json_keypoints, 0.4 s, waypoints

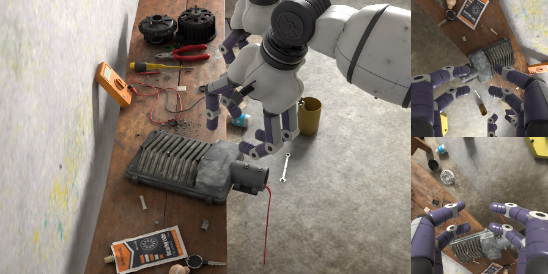R 828 -263 141, -1 0 -100, -53 85 1, 62, tips 29 -51 234, 29 37 215, -29 37 215, -29 -37 215. L 975 -24 199, 25 -22 -94, 47 -82 31, 63, tips 29 52 235, 29 -37 216, -29 -37 215, -29 37 215. Camera 1302 826 1035, -21 -70 -68, -95 30 -2
{"right": {"points": [829.0, -262.8, 260.5, 849.5, -297.6, 140.3, 805.9, -228.0, 140.8], "thumb": [29.5, -50.5, 234.1], "index": [29.5, 37.2, 215.3], "middle": [-29.5, 37.2, 215.3], "ring": [-29.5, -36.7, 215.2]}, "left": {"points": [945.4, 2.0, 312.0, 994.8, -58.5, 211.7, 955.3, 10.2, 185.6], "thumb": [29.5, 51.9, 234.5], "index": [29.5, -37.2, 215.5], "middle": [-29.5, -37.2, 215.5], "ring": [-29.5, 37.0, 215.5]}}

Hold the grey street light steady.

{"right": {"points": [860.1, -234.0, 236.1, 877.2, -252.7, 116.2, 844.5, -214.7, 116.1], "thumb": [29.5, -31.8, 210.3], "index": [29.5, 24.3, 210.6], "middle": [-29.5, 24.3, 210.6], "ring": [-29.5, -25.1, 210.4]}, "left": {"points": [1005.5, -37.6, 273.5, 1059.9, -88.2, 175.9, 1030.9, -52.3, 154.4], "thumb": [29.5, 32.3, 210.6], "index": [29.5, -24.4, 210.8], "middle": [-29.5, -23.9, 210.8], "ring": [-29.5, 24.2, 210.8]}}
